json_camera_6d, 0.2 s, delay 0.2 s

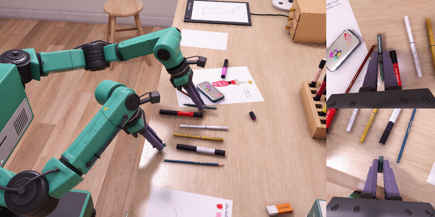R -13 103 961, 50 60 63, 14 66 -74, 11. L 123 -14 1091, 49 71 50, -20 65 -73, 9. Camera 743, -1 -75 -66
{"right": {"position": [-0.013, 0.103, 0.961], "rotation": [0.856, -0.458, -0.241, 0.144, 0.658, -0.739], "gripper": 0.011}, "left": {"position": [0.123, -0.014, 1.091], "rotation": [0.848, -0.261, -0.461, -0.198, 0.652, -0.732], "gripper": 0.009}}

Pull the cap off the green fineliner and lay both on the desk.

{"right": {"position": [-0.012, 0.114, 0.971], "rotation": [0.856, -0.456, -0.243, 0.143, 0.661, -0.737], "gripper": 0.000}, "left": {"position": [0.124, -0.002, 1.100], "rotation": [0.848, -0.263, -0.460, -0.197, 0.650, -0.734], "gripper": 0.000}}
